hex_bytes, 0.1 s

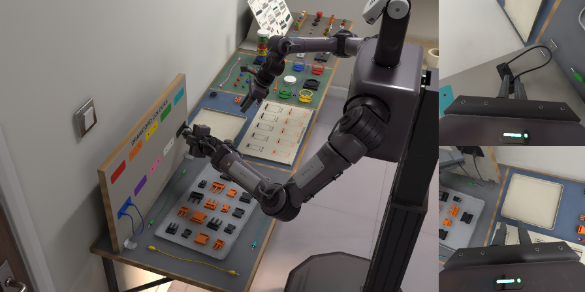R 90 1112 1627, -50 87 0, 1 1 100, 24. L -120 1141 1491, -50 32 80, -17 87 -46, 10. Base. Camera 1276, 0 63 78, 100 0 0

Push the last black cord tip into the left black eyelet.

800800800800800800C847F0803818800800800FFE800800800
